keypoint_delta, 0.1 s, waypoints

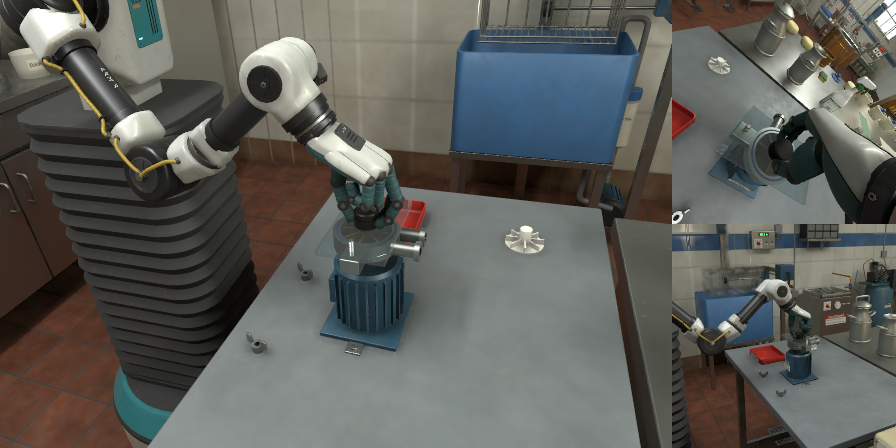R 19 362 597, 0 100 0, 96 0 -29, 28, tips 14 26 124, 24 70 125, 6 69 125, -10 40 63, -21 39 57. Base. Camera 552, -3 53 85, 100 6 0

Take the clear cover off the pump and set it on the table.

R500485500514500496487500504t503526492i499489497m500489496r500500495l500500496 B500500500
